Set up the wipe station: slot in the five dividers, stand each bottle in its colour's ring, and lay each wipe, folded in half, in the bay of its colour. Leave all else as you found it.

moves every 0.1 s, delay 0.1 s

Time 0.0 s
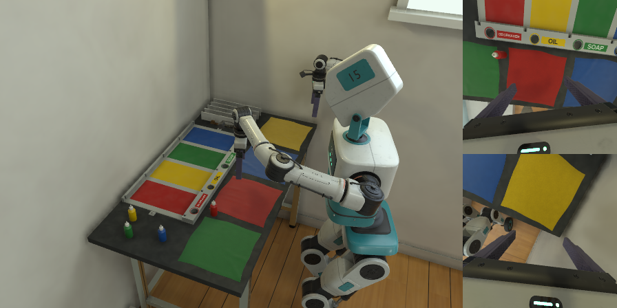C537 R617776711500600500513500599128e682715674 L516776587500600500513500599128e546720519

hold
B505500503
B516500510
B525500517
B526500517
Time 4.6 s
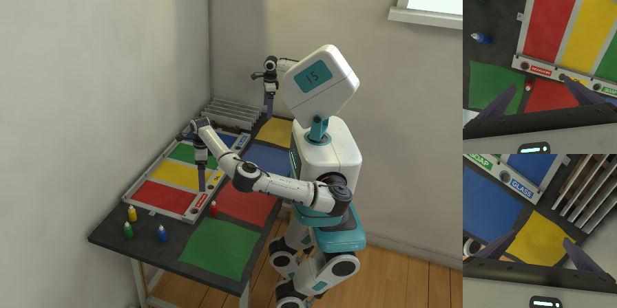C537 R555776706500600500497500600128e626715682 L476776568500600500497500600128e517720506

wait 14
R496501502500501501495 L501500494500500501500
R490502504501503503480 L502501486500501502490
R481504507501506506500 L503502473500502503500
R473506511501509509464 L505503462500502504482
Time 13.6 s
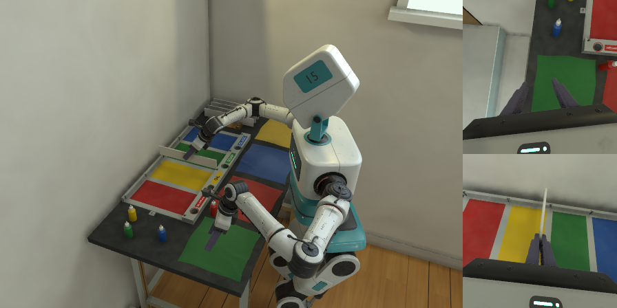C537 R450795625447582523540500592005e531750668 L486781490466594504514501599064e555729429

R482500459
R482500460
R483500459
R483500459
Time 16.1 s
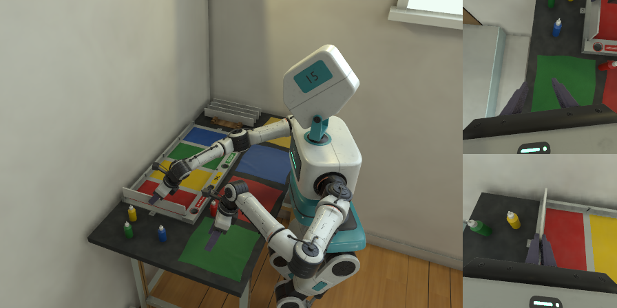C537 R422802563447582522539501592005e514748598 L486781490466594504514500599064e555729429

R500503500
R500504500
R500505500
R500505500
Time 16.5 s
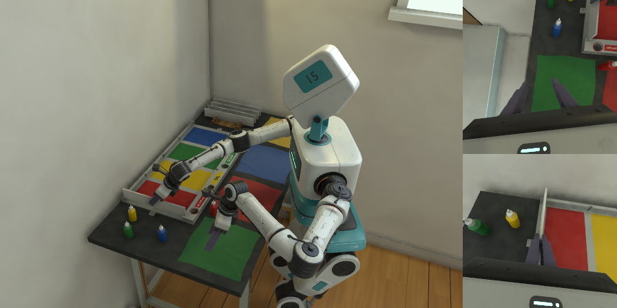C537 R422804563447582522539501592005e514749598 L486781490466594504514500599064e555729429

R500505500
R500505500
R501505500
R501506500
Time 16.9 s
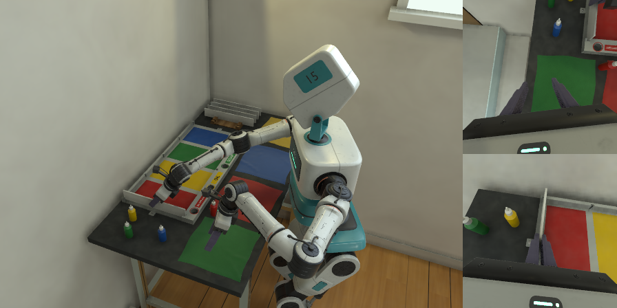C537 R422806563447582522539501592005e514750598 L486781490466594504514500599064e555729429

R500504500
hold
L499501500
hold
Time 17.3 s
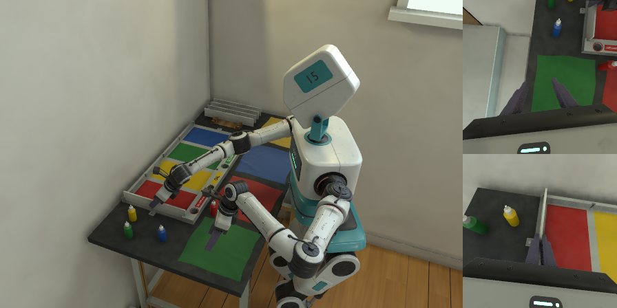C537 R422807563447582522539501592005e514750597 L486781490466594504514501599064e555729429

R500500500
hold
hold
hold
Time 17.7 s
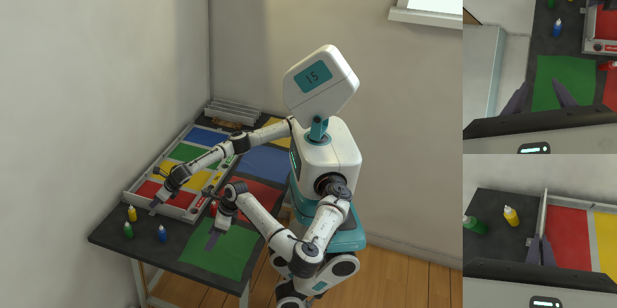C537 R422807563447582522539501592005e514750597 L486781490466594504514500599064e555729429

hold
R500500500500500500521
hold
hold
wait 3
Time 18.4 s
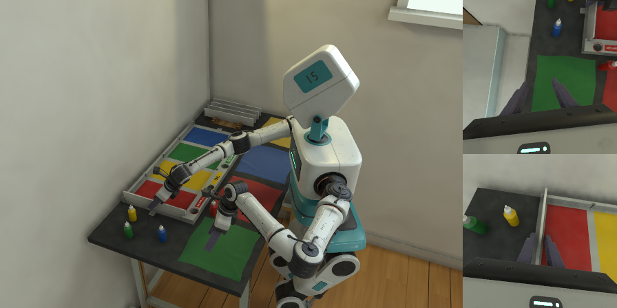C537 R422807563447582522539501592026e514750597 L486781490466594504514501599064e555729429

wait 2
R500498500
R500493500
R500484500
R500476501
R502468505501500499500
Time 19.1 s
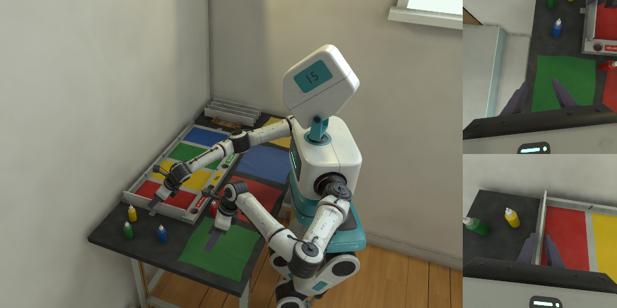C537 R422801563447582522539501592026e514747599 L486781490466594504514500599064e555729429

R505465512
R510476524
R515491536
R518499542e498508556
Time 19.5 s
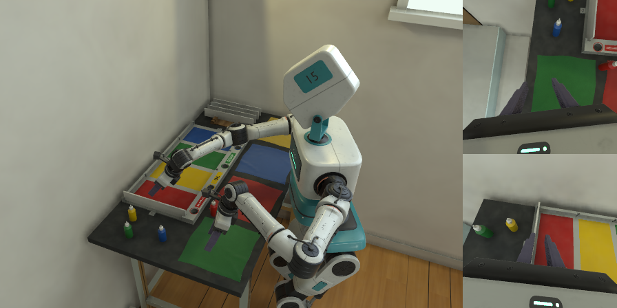C537 R426790573447582523539500592026e511746613 L486781490466594505514500599064e555729429

R519501543
R519501542
R518502542
R518502542
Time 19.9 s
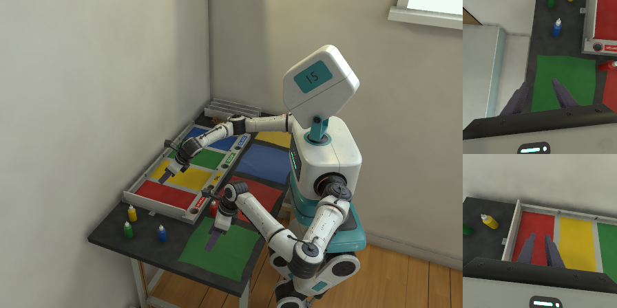C537 R434790589447582523539500592026e514749636 L486781490466594505515500599064e555729429

R518502542
R518501542e517501542
R519502542e519498541
R518501542e521500538
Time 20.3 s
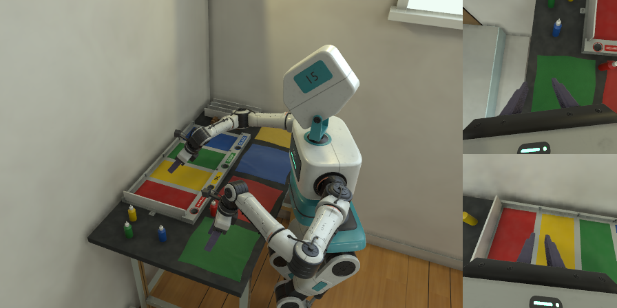C537 R442790608447582522539500592026e522750655 L486781490466594505515500599064e555729429

R518501541
R518501541
R518500542
R518500542
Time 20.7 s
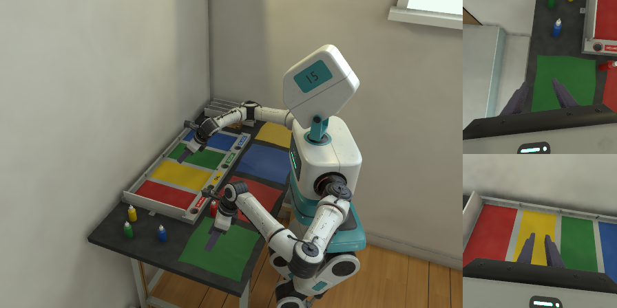C537 R451790628447582523539500592026e533751670 L486781490466594505515500599064e555729429

R518500541
R518500541
R518500541
R518500541
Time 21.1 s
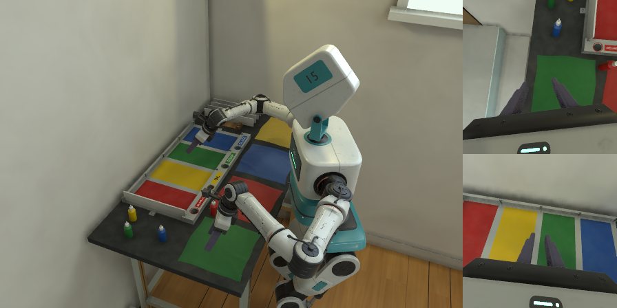C537 R460790647447582523539500592026e548749683 L486781490466594505515500599064e555729429

R518500541
R518500541
R518500542
R517500542
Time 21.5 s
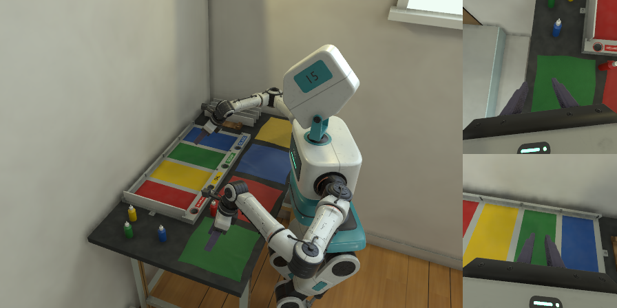C537 R468790665447582523539500592026e566743691 L486781490466594505515500599064e555729429

R518501541
R518500541
R518500542
R518500542
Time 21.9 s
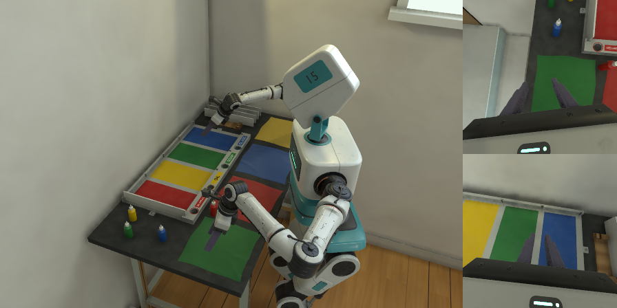C537 R476790683447582523539500592026e582736695 L486781490466594505515500599064e555729429

R518500541
R518500541e528489500
R518500541
R518500541
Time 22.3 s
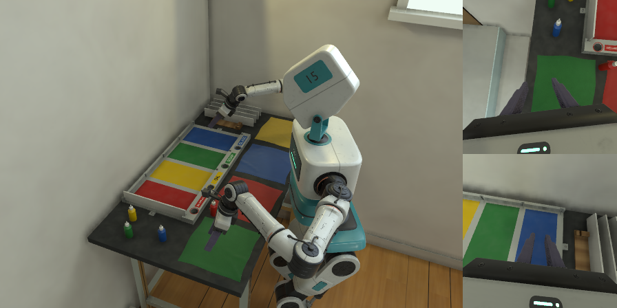C537 R483790699447582523539500592026e594730694 L486781490466594505515500599064e555729429

R519501541
R518500541
R518500542
R518500542
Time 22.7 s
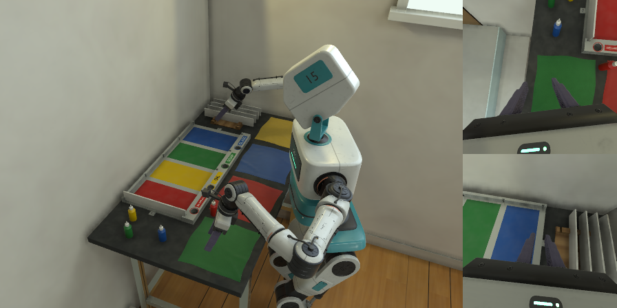C537 R492790718447582523539500592026e602726693 L486781490466594505514500599064e555729429

R518500541
R518502540
R517505539
R511513526
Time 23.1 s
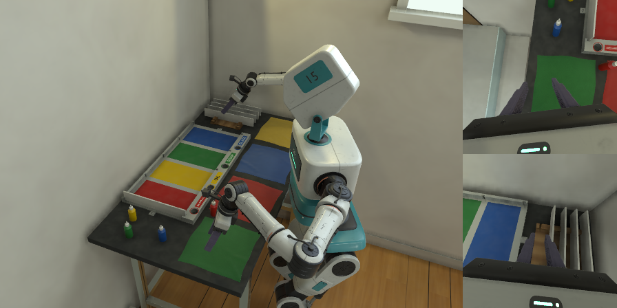C537 R500791736447582522539500592026e604726692 L486781490466594505515500599064e555729429

R505520512
R502517504
R501511501
R500505500
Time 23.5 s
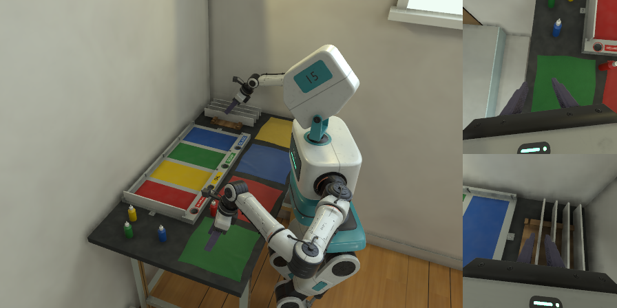C537 R502798741447582523539500592026e603727693 L486781490466594504514500599064e555729429

hold
hold
hold
R500505500
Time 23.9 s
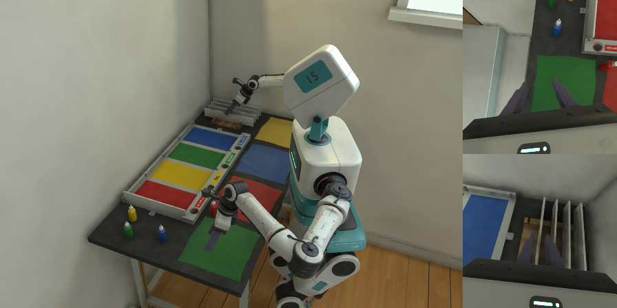C537 R502798741447582523539499592026e603727693 L486781490466594504514501599064e555729429

R500510500
R500516500
R501518500
R501515500
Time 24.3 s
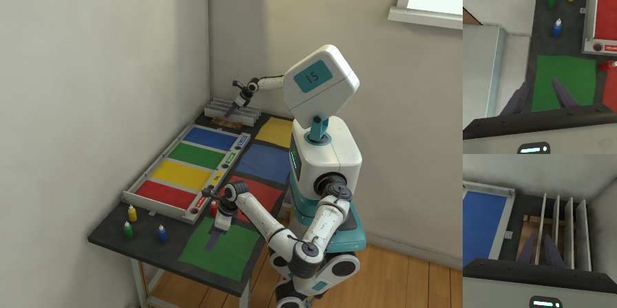C537 R502806741448582523539500592026e602728693 L486781490466594504514500599064e555729429

R500509500
hold
hold
R500500500500500500474
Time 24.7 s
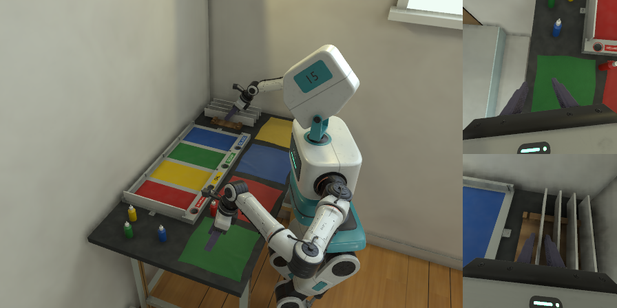C537 R502807741448582523539500592026e601728693 L486781490466594504514500599064e555729429

hold
hold
hold
hold
hold
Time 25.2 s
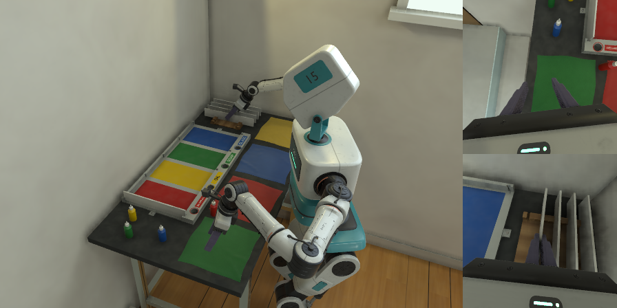C537 R502807741448582523539500592005e601728693 L486781490466594504514501599064e555729429

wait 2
R500497500
R500492500
R500485500e506501499
R500480499
R496476492
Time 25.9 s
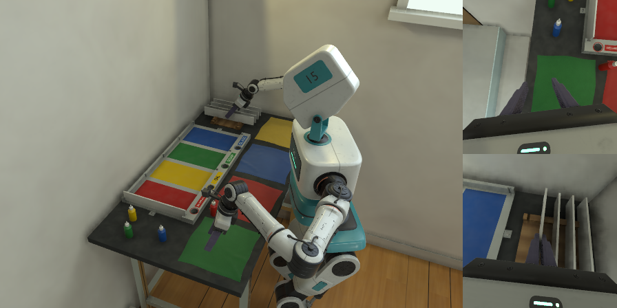C537 R502803741447582523539499592005e603728693 L486781490466594504514501599064e555729429

R492477483
R487486472
R484495463
R482499459
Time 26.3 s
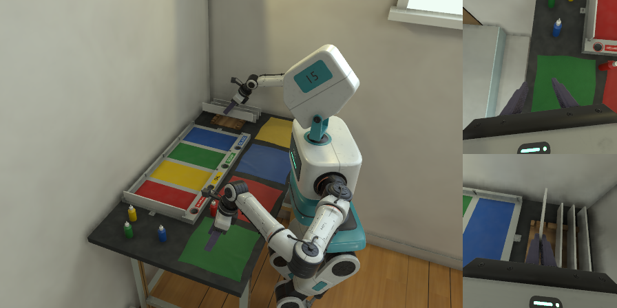C537 R497795729448582523539499592005e603726693 L486781490466594504514501599064e555729429

R481500459
R481501459
R482501459
R482500459
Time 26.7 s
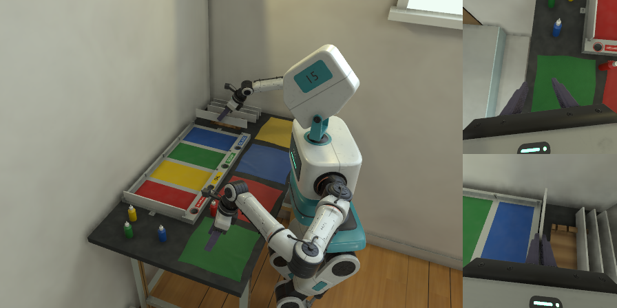C537 R490795714448582523540499592005e598728694 L486781490466594504514501599064e555729429

R482500459
R482500459
R482500460
R482500460
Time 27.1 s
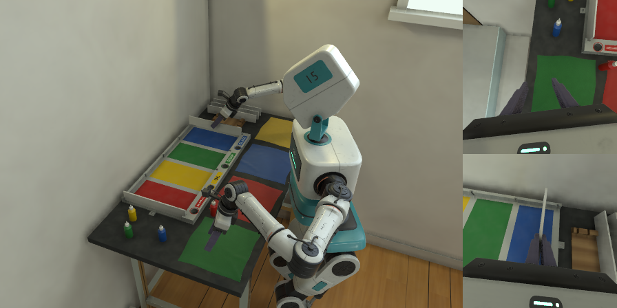C537 R481795695448582523540499592005e589732695 L486781490466594504514501599064e555729429

R482500460
R482500459
R482500459
R482500459
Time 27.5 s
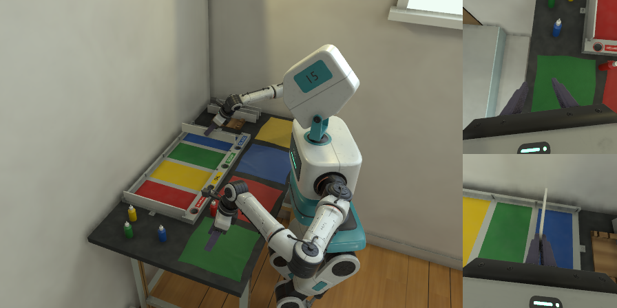C537 R473795678448582523539499592005e575740693 L486781490466594504514501599064e555729429

R481500460e464514490
R482500460e464510488
R482499459e464513485
R482500459e465513483
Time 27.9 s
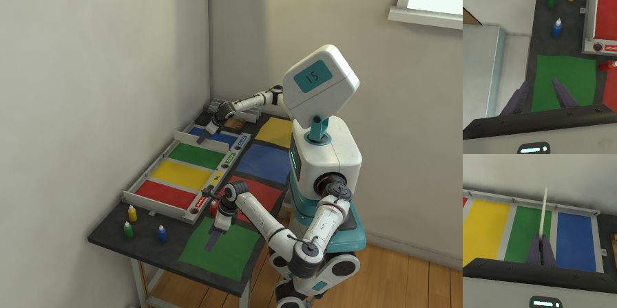C537 R464795657448582523539499592005e558746688 L486781490466594504514501599064e555729429

R482501460
R482500460
R482500459
R482500459
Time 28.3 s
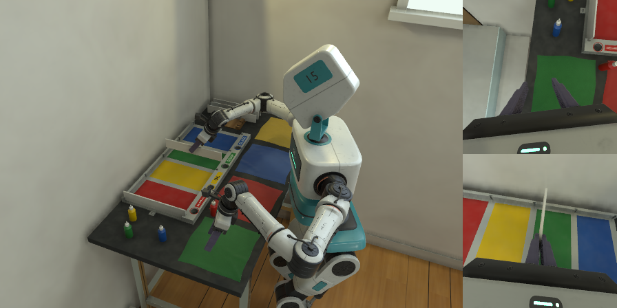C537 R457795642448582523539499592005e542751678 L486781490466594504514501599064e555729429

R482500459
R482500459e472502471
R482500460
R482499460
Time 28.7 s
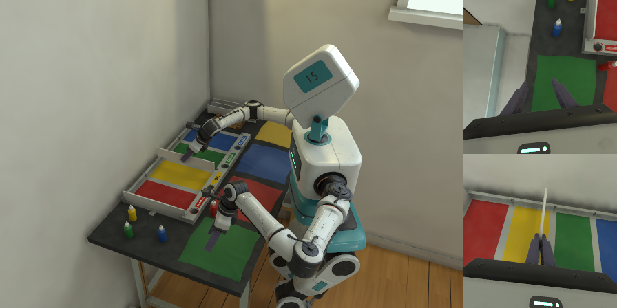C537 R448796624448582523540499592005e528752664 L486781490466594504514501599064e555729429

R483500460
R484500462
R486502466
R489507476
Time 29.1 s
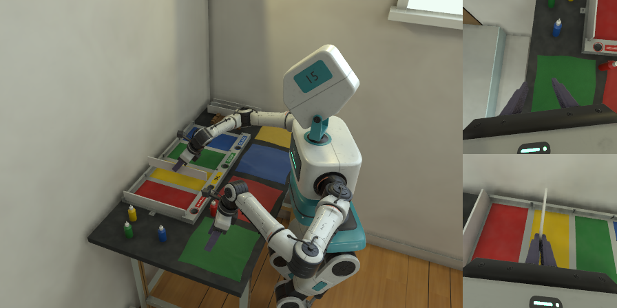C537 R440796605448582523540499592005e519753648 L486781490466594504514501599064e555729429

R493511486
R497511494
R500508498
hold
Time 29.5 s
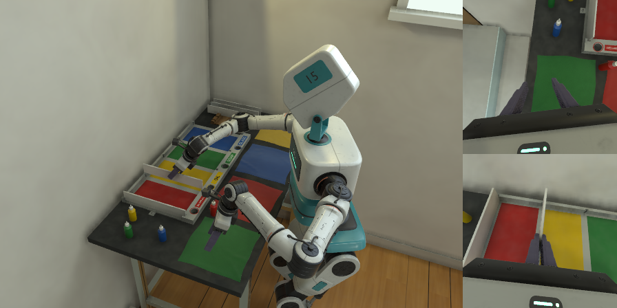C537 R438800601448582523539499592005e518755645 L486781490466594504514501599064e555729429

R500501500
R500500500
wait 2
R501501500
R501502499
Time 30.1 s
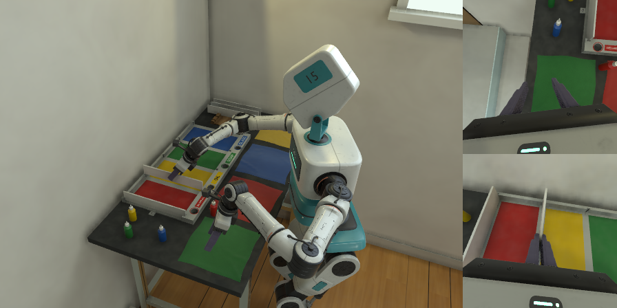C537 R438801601448582523539500592005e518755645 L486781490466594504514500599064e555729429

R501503500
R500504500e500498501
R500504500
R500503500
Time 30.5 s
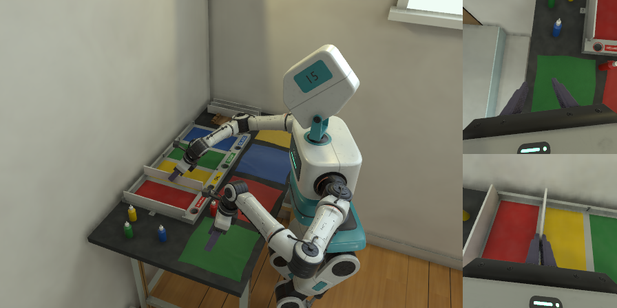C537 R438802601448582523539499592005e518755645 L486781490466594504514501599064e555729429

R500505500
R499507500
R500508500
R500509500
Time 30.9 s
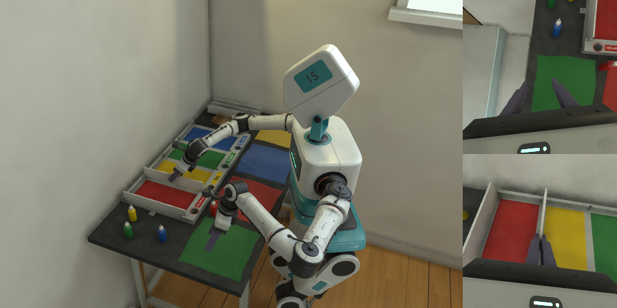C537 R438804601449583522539500592006e518756645 L486781490466594504514501599064e555729429

R500509500501500503500
R500499500500500501500
hold
hold
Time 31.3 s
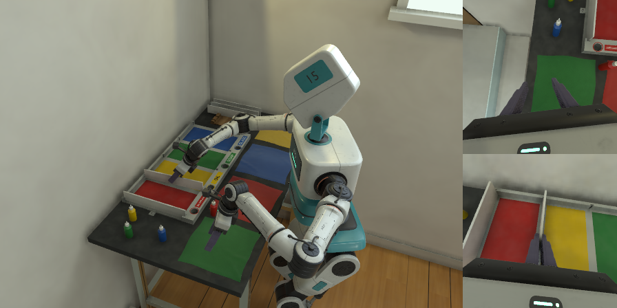C537 R438804601449583522539500592005e519756645 L486781490466594504514501599064e555729429

R500499500
hold
hold
R499498500501500502500
R499497500502500503500
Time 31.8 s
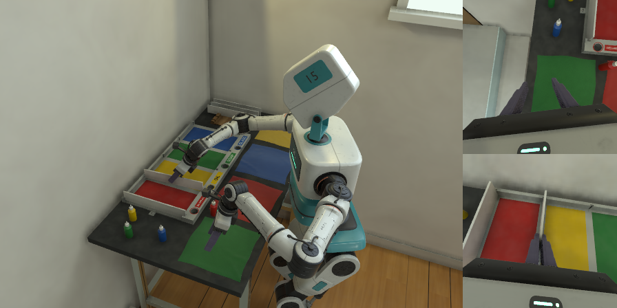C537 R438804601448582522539500592005e519756645 L486781490466594504514500599064e555729429

R499497500501500502500
R499498501501500502500
R499498501501500502500
R499498501501500502500
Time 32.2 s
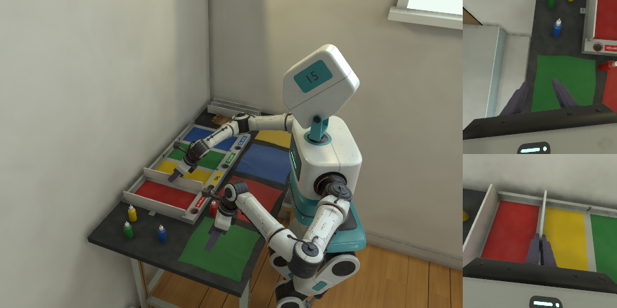C537 R438803601446581524539500592005e519756645 L486781490466594504514501599064e555729429

hold
hold
hold
R500501499
R500503499
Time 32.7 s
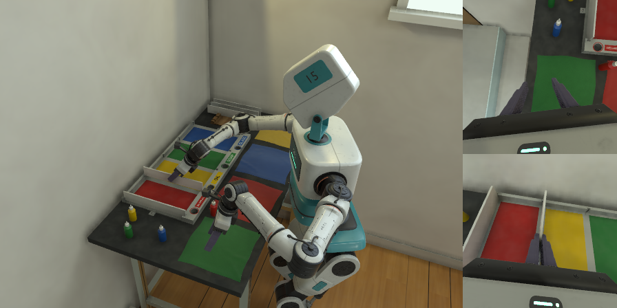C537 R437803601445580524539500592005e519756645 L486781490466594504514501599064e555729429

R501505500
R501505500
R500505500500500501500
R500505500
